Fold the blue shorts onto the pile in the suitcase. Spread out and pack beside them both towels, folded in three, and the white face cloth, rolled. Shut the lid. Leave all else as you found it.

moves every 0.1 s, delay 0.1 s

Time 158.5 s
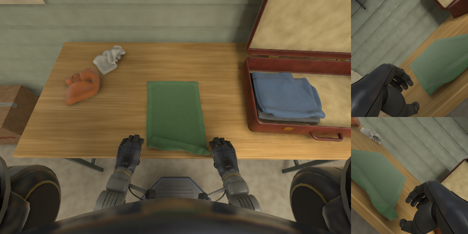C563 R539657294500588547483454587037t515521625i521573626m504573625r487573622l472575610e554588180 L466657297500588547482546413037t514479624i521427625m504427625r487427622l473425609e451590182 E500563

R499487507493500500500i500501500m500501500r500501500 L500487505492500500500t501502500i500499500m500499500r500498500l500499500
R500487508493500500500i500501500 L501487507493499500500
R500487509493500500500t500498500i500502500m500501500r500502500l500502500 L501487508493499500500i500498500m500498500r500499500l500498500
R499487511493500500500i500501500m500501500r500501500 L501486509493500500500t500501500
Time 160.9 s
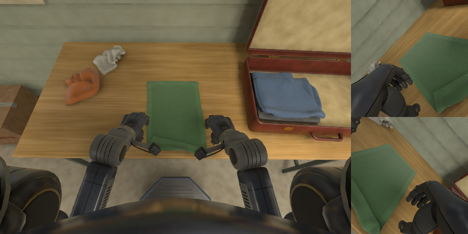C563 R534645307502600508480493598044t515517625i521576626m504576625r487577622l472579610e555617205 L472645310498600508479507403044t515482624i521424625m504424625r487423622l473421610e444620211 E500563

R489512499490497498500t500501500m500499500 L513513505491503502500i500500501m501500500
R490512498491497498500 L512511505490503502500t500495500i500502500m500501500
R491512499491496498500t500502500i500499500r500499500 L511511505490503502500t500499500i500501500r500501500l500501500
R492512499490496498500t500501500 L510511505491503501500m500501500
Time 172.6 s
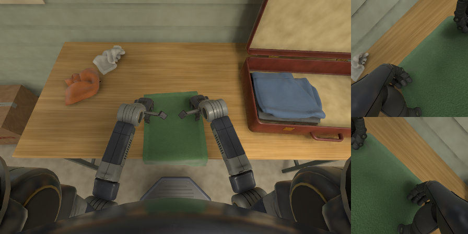C563 R524669344500600500479500598056t515511625i521582625m504582625r487583622l472585610e555630245 L472669341500600500490500401056t515489624i521418625m504418625r487416622l472415610e448630241 E500563

R500500517 L500500520501501500500m500499501
R500500518500501500500 L500500520i500499500
R500499518m500502500 L500500520500501500500t500499501
R500499519501501500500 L500501521
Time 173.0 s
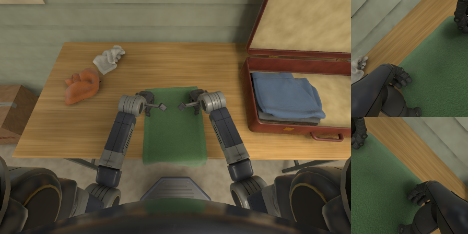C563 R524669353500600499481501598056t515511625i521582625m505582625r487583622l472585610e555629255 L472669352500600500488500401056t515489624i521418625m504418626r487416622l472415610e448630252 E500563

R500500519501502500500i499500500 L500501521500501500500
R500500518 L500501520
R500500518 L500501519500501500500t500500499i500501500m501500500r500503500l500502500
R500500517500501500500m499501500 L500501518t500496499i500503500m500502500r500507500l500507500
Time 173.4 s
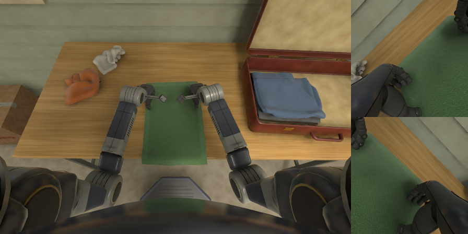C563 R524669361500600500482500598056t515511625i520582625m504583625r487583622l472585610e555628261 L472669360500600500487500401056t515489625i521418625m504419625r487417622l472415610e448629259 E500563

R500500516i501501500 L499501518501501500500t501491499i500505500m500503500r500507500
R500500515500501500500 L500500517t501493500i500505500m500503500r500506500l500505500
R500500514 L500500515500501499500t500495500m500503500r500505500l500505500
R500500512501501500500m500501501 L500501514i500503500m500503500r500505500l500505500
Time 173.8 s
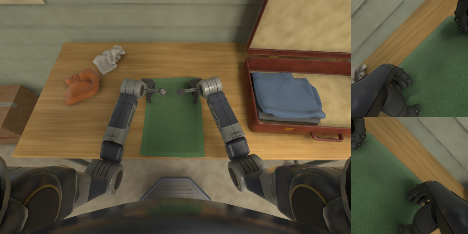C563 R524669368500600500484501599056t515511625i521582625m504582625r487583622l472585610e555627268 L472669368500600500485500401045t516483624i521424625m504423625r487425622l472423610e449627266 E500563

R500500511t500500499 L500501513500501500500r500505500l500505500
R500500510 L500500510m500502500r500504500
R500500508 L500501508i500501500r500503500l500503500
R500500504 L500500505r500502500
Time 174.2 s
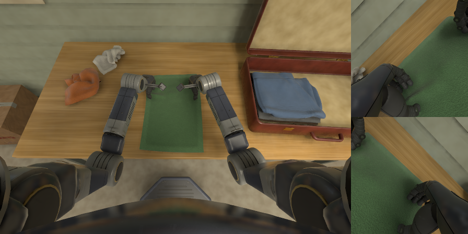C563 R524669373500600500484500599056t515511624i521582625m504582626r487583622l472585610e555625273 L472670373500600500484500401040t515482624i521427625m504427625r487431622l472428610e449626272 E500563

Rt500500501 Lm500500501
Lm500500501r500501500l500501500
Lm500501500r500501500l500501500
Rm501501500 Lr500501500
L500502499r500501500l500501500
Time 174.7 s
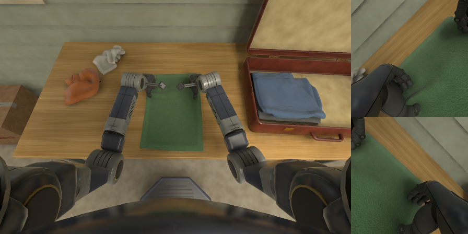C563 R524669373500600501484499599056t515511625i521583625m504582626r487583622l472585610e555625274 L472670374500600500484500401039t515482624i521428625m504428625r487433622l472431610e449625273 E500563

R500501499
R500502499m500501500 L500503498
Rt500500499
R499502499i499500500
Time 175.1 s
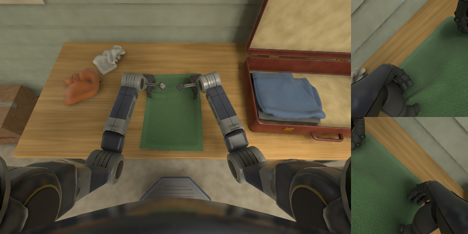C563 R524669374500600501484499599056t515512624i521583625m504583625r487583622l472585610e555625274 L472670374500600500484500401039t515482624i521428625m504429625r487433622l472431610e449625273 E500563

L500504499
R500502499t500499500
Rt500503500i500497500m500497500r500497500l500497500
R500502499499501500500t501509500i500495500m500498500r500494500l500494500 Lt500499500i500498500m500498501r500497500l500497500
Rt501519498i500491499m500495499 L501504498t500502500i500495500m500494501r500491500l500491500
R500503499t502524496i500488499m500493499r500495500l500496499 Lt500503500i500493500m500492500r500489500l500488500
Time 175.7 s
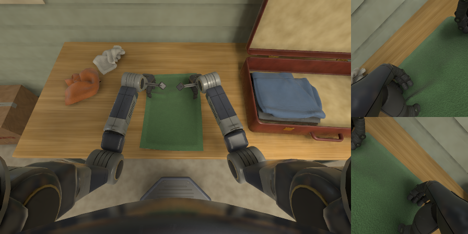C563 R524669374500600501485499599053t515514624i521581625m504582625r487580622l472582610e555625274 L472670374500600500484500401039t515483624i521428625m504429625r487433622l472431610e449625273 E500563

Rt501515497r500495500l500496500 Lt500504500i500493500m500492500r500490500l500490499
Rt500504500m500495500r500494500l500494500 Li500494501m500493501
Rt499496502m500496501r500494500l500494500 Lt501504500m500495501
Rt499495502i500499500r500495500l500495500 Lm499496501
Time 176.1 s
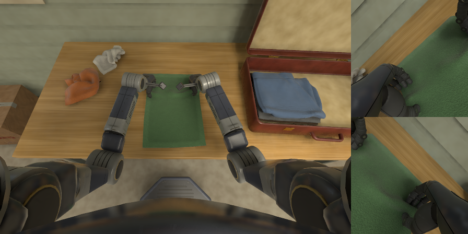C563 R524669374500600501485499599025t516533622i521571625m504574624r487573622l472574609e555625274 L472670374500600500484500401048t514484624i521421625m504421625r487420622l472418609e449625273 E500563

Rt499496501r500496500l500497500 Lt501500501i500502500m500501501r500503500l500503500
R501502498t500494501i500501500r501500500l500501500 Lt501493500i500503499m500501500r500506500l500506500
Rt500491502i500504501m500502501r500505500l500505500 Lt501485498i500507499m500503500
R500502498t500489502i500506501m500504501r500508500l500508500 L500504497t502478496i500510499m500505499
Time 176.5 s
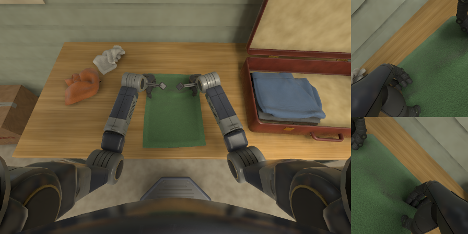C563 R524669374500600501485499599028t515529623i521570625m504573625r488568622l472571609e555625274 L472670374500600501484501401048t515485624i521421625m504421625r487423622l473421609e449625273 E500563

Rt500490501i500506501r500507500 Lt501484497r500502500l500502500
Rt500491500i501505500m500504500r500504500 Lt500494499m500504500r500504500l500504500
R501502498t500492500i501504500m500504500 Lt499502501m500503501r500506500l500506500
Rl500501500 L500504498t499505502i500502500
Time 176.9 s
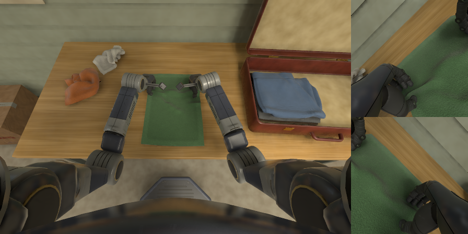C563 R524669374500600500485500599043t515518624i521576625m504576625r488577622l472579609e555625274 L472670374500600501484501401023t516466621i521429625m504426624r487428622l473426609e449625273 E500563

Ri500503500 Lt499505502r500503500l500504500
Rm500502501 Lt500505501m500501500r500502500
R500502499t500503500i500498500m500498500r500497500l500497500 Lt500504501i500500501
Rt500511499i500495500r500495500l500495500 Lt500505501i500499500r500499500l500499501
R500502498t501523496i499489499m500495499 Lt500508501i500497500m500499500r500495500l500495501
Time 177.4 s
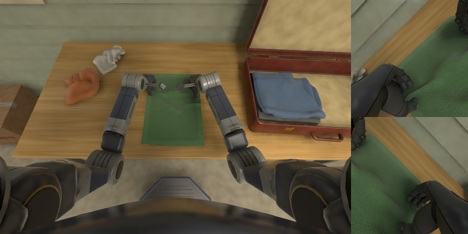C563 R524669373500600500485500599047t515515624i521577625m504577625r488577622l472579609e555625274 L472670374500600501484501401026t515470623i521430625m504428624r487433622l473431609e449625273 E500563

Rt503531492i499484497m500492498r500497500l500497500 Lt500509501i500496500m500498501r500493500l500493500
Rt502521494m500492499r500496500l500496500 Lt500509501
R500502499t500505499i500494499m500494500r500494500l500494500 Lt500508501i500496501m500498501
Rt499494503i500499501m500497501r500493500l500493500 Lt500508501
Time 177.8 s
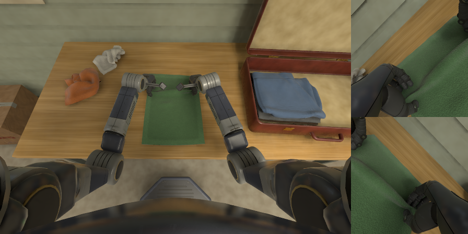C563 R524670373500600500485500599007t517544618i520563623m504569623r488570622l472572609e554625274 L472670374500600501484501401034t515477624i521428625m504427625r487426622l473424609e449625273 E500563

Rt498491504i500500501r500494500l500494500 L500504497t500507501i500497501m500498501
R500502499t499493503m500499501 Lt500501501i500501501m500501501r500503500l500503500
Rt499493502i500503501m500500501r499500500l501500500 Lt501493499i500503499m500501500r500506500l500506500
Rt499490502i501506501m500503501r500505500l500505500 L500504497t501484497i500508498m500503499l500506500
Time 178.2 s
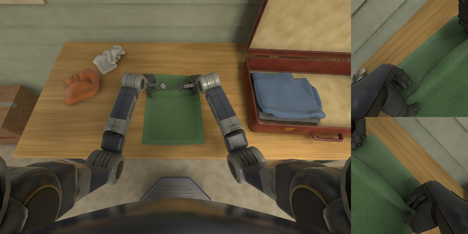C563 R524670373500600500485500599014t516536622i520563624m504567624r488564622l472566609e555625274 L472670374500600501484501401038t515480624i521427626m504427625r487426622l473424609e449625273 E500563

Rt499488502i501508501m500505501r500508500l500508500 Lt502479495i500510498m500505499r500504500l500504500
Rt500489502i500508501 L500503498t501486497i500507499l500502500
Rt500490501i500507501m500504501 Lt500496500m500503500r500503500l500503500
R501502498t500492501m500504501 Lt499503501i500501500r500504500l500504500
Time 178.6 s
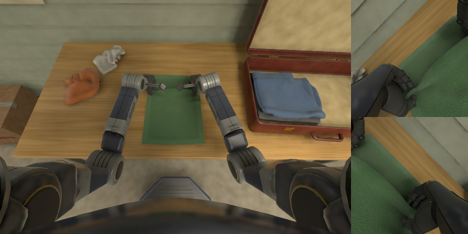C563 R524669373500600500485500599027t515527624i521568625m504569625r488570622l472572609e555625274 L472670374500600500484500401014t516462621i521435624m504431624r487432622l473430609e449625273 E500563

Rt500493501i500504501 L500503498t499505502r500504500l500504500
Rt500500501i500499501m500499501r500497500l500498500 Lt499505502i500500501m500501501
Rt501510499i500497500m500498500r500495500l500495500 Lt500505502i500499501r500499500l499500500
Rt501520495i500491498m500495499 Lt500507502i500497501m500500501r500496500l500497500
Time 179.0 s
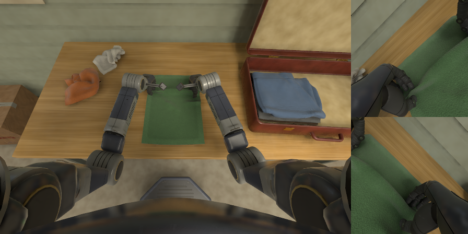C563 R524669373500600500485500599034t515522625i521571626m504571625r488570622l472572609e555625274 L472670374500600501484501401017t515466623i521436625m504433624r487437622l473435609e449625273 E500563

R500503498t502526493i500487497m500493498r500496500l500495500 Lt500508502i500496501m500499501r500495500l500495500
R500502498t501514496i500492498r500497500 Lt499508501r500496500
Rt500501500i500497499m500497500r500496500l500496500 Lt499508501i500496501
Rt499496502i500499500r500496500l500496500 Lt500502500i500498500r500503500l500503500
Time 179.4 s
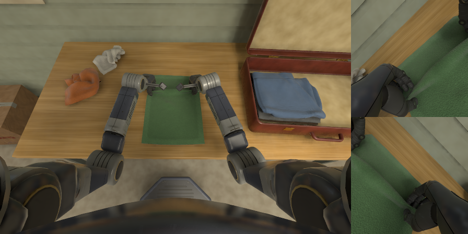C563 R524669373500600500485500599006t517543620i521562624m504565624r488565622l472567609e555625273 L472670374500600501484501401022t515470624i521434625m504433625r487432622l473430609e449625273 E500563

R500502499t499495502i500500501 Lt500495500i500501500m500501500r500507500l500506500
Rt499495502m500500501 L500503497t501489498i500504499r500506500
Rm500500501r500498500l501499500 Lt502484496i500508498m500503499
Rt500498501m500499501l500498500 Lt502482494i500509497m500505498
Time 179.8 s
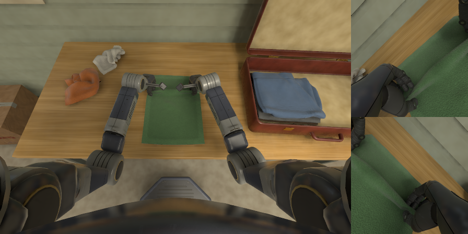C563 R524669373500600500485500599010t516538622i521562624m504564624r488561622l472563609e555625273 L472670374500600500484500401020t515468624i521434625m504433625r487437622l472435609e449625273 E500563

Rt500504499i500498499m500498500 Lt502482493i500511497m500506498r500501500l500501500
R500502497t501508498i500496499m500497500r500499500 Lt501485493i500510497m500505499
Rt502516493i500491497m500495498 L500503497t501484493i499511497m500505499r500501500l500502500
Rt502520491i499489496m500494498r500499500 Li499512497m500505499r500502500
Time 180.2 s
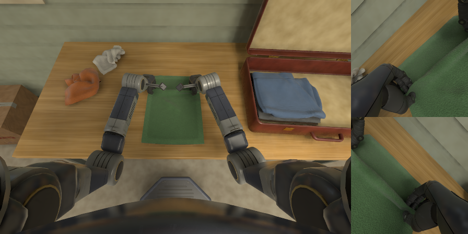C563 R524669373500600500485500599005t516541622i521560624m504562624r488559622l472561609e555625273 L472670373500600500484500401004t517457621i521439624m504437623r487439622l473436609e449626272 E500563

R501502498t502517492r500499500l501499500 Lt501484493l500502500
Rt502517493i499489497m500495499 L500503498t502483492i500513496m500506499r500502500l500502500
R501502498t502518492m500494499r500499500l500499500 Lt502482492r500502500l500502500
Rt502519491i500488496r500498500l500499500 L500504497i499514495m501506498r500502500l500502500
R501503498t502520491i500487496m501493498l500498500 Lt502481491r500502500
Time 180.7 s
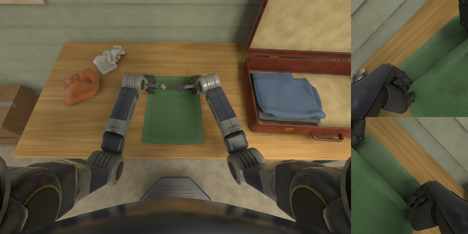C563 R524670372500600501485499599003t516542622i520559624m504560624r488558622l472560609e555625273 L473670373500600501484501401002t517457621i521439625m504439624r487441622l473439609e449626272 E500563

Rr500498500 L501504497i499515495l500501500
Rl500498500 Lm500506498l500501500
R500503498t502521490i499486495m500493497r500498500
Lr500501500
R500502498 L500503498l500501500
Lt502480491
L500504497
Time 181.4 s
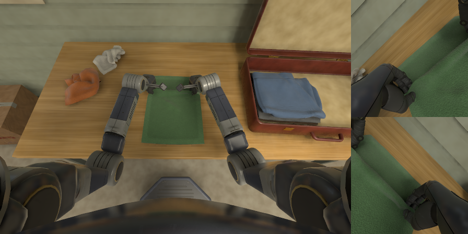C563 R524669372500600501485499599002t516542622i521559625m504560624r487556622l472557609e555625273 L473670373500600501484501401002t517457621i521440625m504440624r487444622l473442609e449626272 E500563

Rl500499500 Lm500506498
Li499516494
Rm500492498 L500504498m501507498r500501500
Lt502480490
Rt502522490 L500503498l500501500
R501499497i499485495r500498499 L500500496
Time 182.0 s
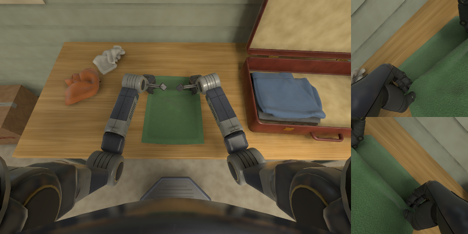C563 R524669372500600501485499599002t516542622i521559625m504559625r487556622l472556609e555625273 L473670373500600501484501401002t516456622i520439625m504440624r487444622l473442609e449626272 E500563

R501494495m501492497 L500495494
R500489494t502523489l500499500 L500490493
R500486494i499484494m501492497r500498500 L500486494
R500484492l500499500 L499484492
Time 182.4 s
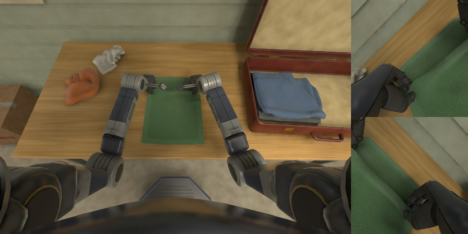C563 R524666370500600500485500599002t516542623i521558625m504558625r487555622l472556609e555626271 L473667371500600500484500401001t516456622i520439625m504441624r487445622l473443609e449626270 E500563

R500483491t503524489 L499483491
R500482491r500498499l500499500 L500483490
R500482490m500492496 L500482490
R501482489m500491496 L500481488
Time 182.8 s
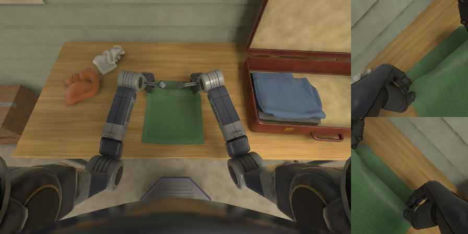C563 R524658366500600500485500599002t516542623i520558625m504558625r487554622l472555609e555626269 L473659367500600500484500401001t516456622i520439625m504441624r487445622l473443609e449627268 E500563

R501482488 L500481487
R500482486t503525488 L500482486
R500482485r501498500 L500482485
R500483485 L500483484
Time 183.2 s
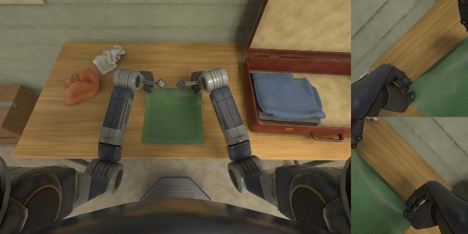C563 R524651361500600500485500599002t516542623i520558625m503558625r487554622l472554609e555627267 L473652362500600500484500401001t516456622i520439625m504441624r487445622l473443609e449627266 E500563

R500483484 L500484484
R500484484 L500484484
R500486484 L500485484i500517494
R500487484 L500487484
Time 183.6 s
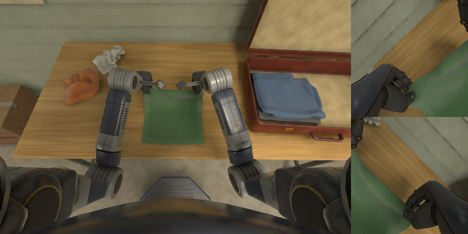C563 R524644355500600500485500599002t516542623i520558625m503558625r488554622l472554609e555628265 L473645355500600500484500401001t516456622i520439625m504441624r487445622l473443609e449628263 E500563

R500488485 L500488485
R500489486 L500489486t502480490r500501500
R500491487 L500490487m500506498
R500492489 L500492488
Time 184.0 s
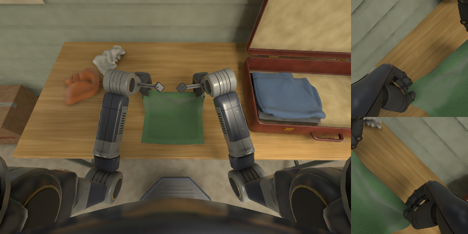C563 R524639348500600500485500599002t515542623i520558625m503558625r488554622l472554609e555628261 L472639349500600500484500401000t517456621i522439625m504441624r487445622l473443609e449629260 E500563

R500494491 L500494490l500501500
R500497494 L500496494
hold
R501499499 Lm500506497
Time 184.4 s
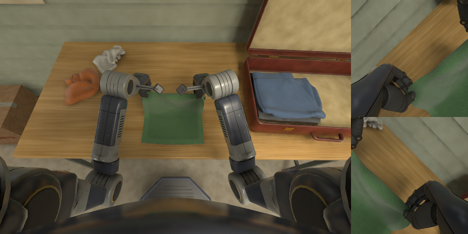C563 R524637346500600500485500599002t515542623i520558625m503558625r488554622l472554609e555629260 L472637346500600500484500401000t517456621i522439625m504442625r487446622l473444609e448629259 E500563

hold
hold
hold
hold
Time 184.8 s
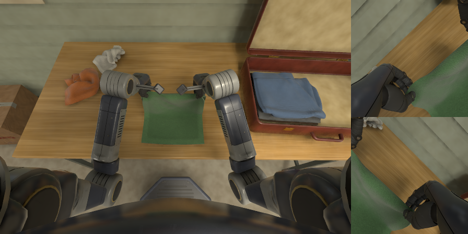C563 R524637346500600500485500599002t515542623i520558625m503558625r488554622l472554609e555629260 L472638346500600500484500401000t517456621i522439625m504442624r487446622l473444609e448629259 E500563

hold
hold
R500500499
hold
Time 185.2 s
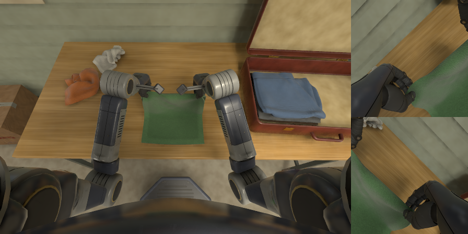C563 R524637346500600500485500599002t515542623i520558625m503558625r488554622l472554609e555629260 L472638346500600500484500401000t517456621i522439625m504442624r487446622l473444609e448629259 E500563

hold
hold
hold
R500500500 L500501500
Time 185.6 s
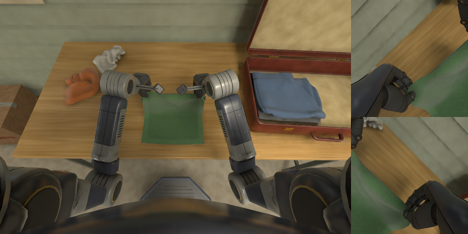C563 R524637346500600500485500599002t515542623i520558625m503558625r488554622l472554609e555629260 L472638346500600500484500401000t517456621i522439625m504442624r487446622l473444609e448629259 E500563

R500504505 L500505505
R501509511 L499509511
R501511514 L498511514
R500511514 L499510514
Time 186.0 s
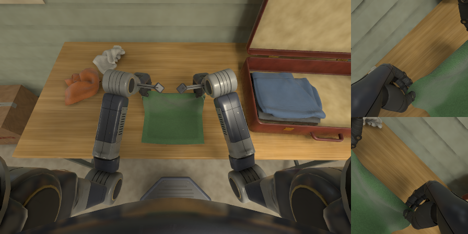C563 R525640349500600500485500599002t516542623i520558625m503558625r488554622l472554609e555628262 L472641350500600500484500401000t517456621i522439625m504442624r487446622l473444609e449629260 E500563

R500510514500499500500 L499510514
R501509513 L499509513500501500500
R501508513499500500500 L499508513499501500500
R500508513498500500500 L500508514498500500500t502480490
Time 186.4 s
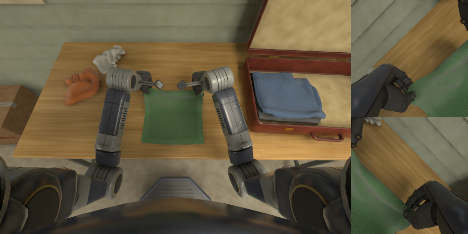C563 R525645356500600499484501599002t516542623i520558625m503558625r488554622l472554609e555628265 L472645356500600499483499401000t517456621i522439625m504442624r487446622l473444609e449628263 E500563

R500507514498500500500 L500507514497499500500
R500507514497500500500 L500507513497500500500
R500506513497500500500 L500507513497500500500
R500506513497501500500 L500506513497500500500
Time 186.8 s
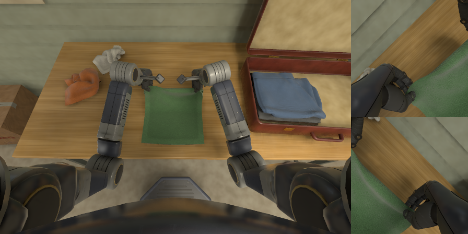C563 R525649362500600494484506599002t516542623i520558625m503558625r488554622l472554609e555626271 L472649362500600494483494402000t517456621i522439625m504442624r487446622l473444609e449626270 E500563

R500507513497501500500 L500507513497500500500
R501508514497500500500 L500508513497500500500
R501509514498500500500 L500509514498500500500
R500510514498500500500 L500509514498500500500
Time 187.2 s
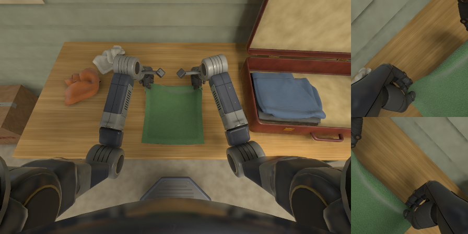C563 R525652368500599489485511598002t516542623i520558625m503558625r488554622l472554609e554623277 L472652368500599489484489402000t517456621i522439625m504442624r487446622l473444609e449624276 E500563

R500511513497500500500 L500510514497500500500
R500510514497500500500 L500511514497500500500
R500510513497500500500 L500511514497500500500
R500510513498500500500 L500510513497500500500
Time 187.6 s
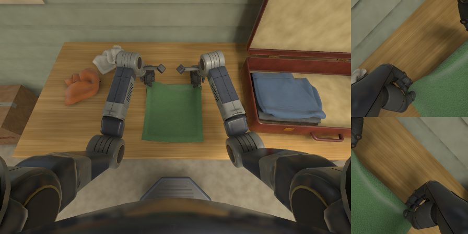C563 R525657374500599484485515598002t516542623i520558625m503558625r488553622l472554609e553620284 L472658375500599484483484403000t517456622i522439625m504442624r487446622l473444609e450621283 E500563

R500510512498500500500 L500509512498500500500
R500509511498500500500 L500509511498500500500
R500508511498500500500 L500508511498500500500
R500508511498500501500 L500508510498500500500
